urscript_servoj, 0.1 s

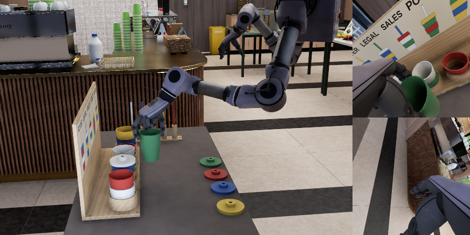R joints 15 32 132 -164 115 -171, 420 -300 335, -12 -29 -95, 99 -8 -10, 96, tips 15 -12 123, 26 105 124, 5 106 125, -16 106 122, -40 102 103. L joints 0 33 99 7 -72 48, 470 512 176, 0 0 -100, -77 -64 0, 71, tips 15 -5 125, 24 -90 125, 5 -91 125, -11 -40 60, -27 -38 55. Torso joints 594. Base. Camera -201 1726 670, 40 -86 -30, -91 -42 -2
servoj([0.2666, 0.5555, 2.3035, -2.8616, 2.0128, -2.9781]) # right
rq_move(0) # right
set_thumb([0.015, -0.012, 0.123]) # right
set_index([0.026, 0.105, 0.124]) # right
set_middle([0.005, 0.106, 0.125]) # right
set_ring([-0.016, 0.106, 0.122]) # right
set_little([-0.040, 0.102, 0.103]) # right
servoj([-0.0039, 0.5804, 1.7330, 0.1208, -1.2482, 0.8351]) # left
rq_move(67) # left
set_thumb([0.015, -0.005, 0.125]) # left
set_index([0.024, -0.090, 0.125]) # left
set_middle([0.005, -0.091, 0.125]) # left
set_ring([-0.011, -0.040, 0.060]) # left
set_little([-0.027, -0.038, 0.055]) # left
set_torso([0.594])
set_base([0.000, 0.000, 0.0000])

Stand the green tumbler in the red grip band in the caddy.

servoj([0.2680, 0.5564, 2.3022, -2.8606, 2.0126, -2.9783]) # right
servoj([0.1132, 0.5506, 1.7576, 0.1181, -1.3803, 0.7802]) # left
rq_move(106) # left
set_thumb([0.016, -0.017, 0.124]) # left
set_index([0.024, -0.084, 0.126]) # left
set_middle([0.005, -0.085, 0.125]) # left
set_ring([-0.011, -0.041, 0.057]) # left
set_little([-0.027, -0.039, 0.053]) # left
set_base([0.000, 0.000, -0.0002])
